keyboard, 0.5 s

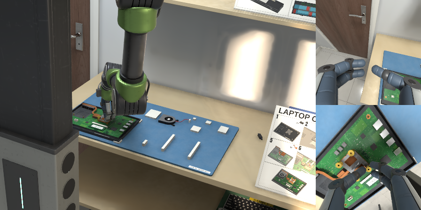R -143 953 1645, 3 100 -5, 48 -6 -88, 9, tips 0 -14 145, 12 12 146, -12 12 146. L -410 702 1785, 16 68 71, 97 2 -24, 12, tips 0 15 129, 12 -14 130, -12 -14 131. Base. Camera 1854, 3 47 88, 100 -7 0

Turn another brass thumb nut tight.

R> a1 r2 s1 q58 x1
